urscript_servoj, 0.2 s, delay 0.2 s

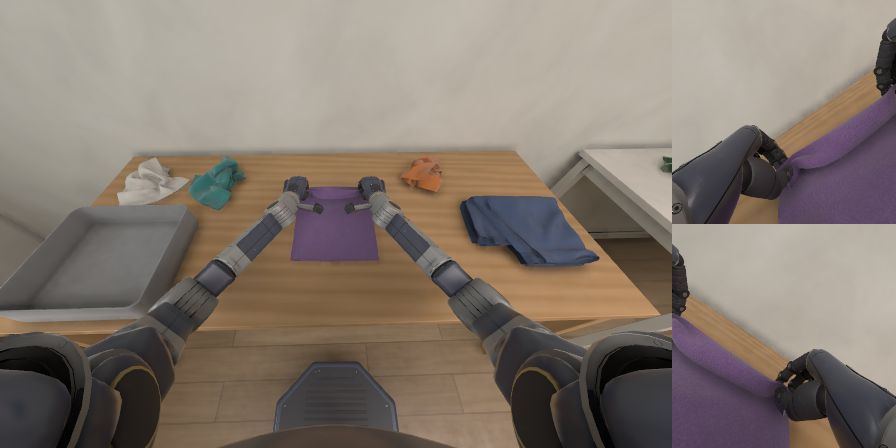R joints 21 42 -60 58 -17 -24 62, 723 -102 835, 54 12 -84, 84 4 54, 0, tips 19 49 121, 25 63 127, 2 56 126, -13 50 122, -28 52 109. L joints 23 43 -63 59 -14 -23 61, 723 111 834, 53 -12 -84, -84 6 -54, 0, tips 18 -46 121, 17 -62 126, 3 -59 126, -13 -52 122, -28 -53 109. Torso joints 571. Base. Head 0 52. Camera 110 0 1426, 62 0 -79, 0 -100 0
servoj([0.3591, 0.7333, -1.0479, 1.0192, -0.2991, -0.4153, 1.0796]) # right
rq_move(255) # right
set_thumb([0.019, 0.049, 0.121]) # right
set_index([0.025, 0.063, 0.127]) # right
set_middle([0.002, 0.056, 0.126]) # right
set_ring([-0.013, 0.050, 0.122]) # right
set_little([-0.028, 0.052, 0.109]) # right
servoj([0.4008, 0.7523, -1.0997, 1.0254, -0.2490, -0.4039, 1.0586]) # left
rq_move(255) # left
set_thumb([0.018, -0.046, 0.121]) # left
set_index([0.017, -0.062, 0.126]) # left
set_middle([0.003, -0.059, 0.126]) # left
set_ring([-0.013, -0.052, 0.122]) # left
set_little([-0.028, -0.053, 0.109]) # left
set_torso([0.571])
set_base([0.000, 0.000, 0.0000])
set_head([-0.0016, 0.9021])

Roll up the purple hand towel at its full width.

servoj([0.3895, 0.7821, -1.1173, 1.0555, -0.1958, -0.4688, 1.0524]) # right
rq_move(218) # right
set_thumb([0.014, 0.028, 0.125]) # right
set_index([0.021, 0.062, 0.125]) # right
set_middle([0.004, 0.063, 0.125]) # right
set_ring([-0.013, 0.062, 0.122]) # right
set_little([-0.028, 0.063, 0.109]) # right
servoj([0.4306, 0.7958, -1.1642, 1.0615, -0.1712, -0.4497, 1.0509]) # left
rq_move(214) # left
set_thumb([0.014, -0.028, 0.125]) # left
set_index([0.021, -0.063, 0.125]) # left
set_middle([0.004, -0.064, 0.126]) # left
set_ring([-0.013, -0.064, 0.122]) # left
set_little([-0.028, -0.065, 0.109]) # left
set_base([0.000, 0.000, -0.0002])
set_head([0.0005, 0.9022])
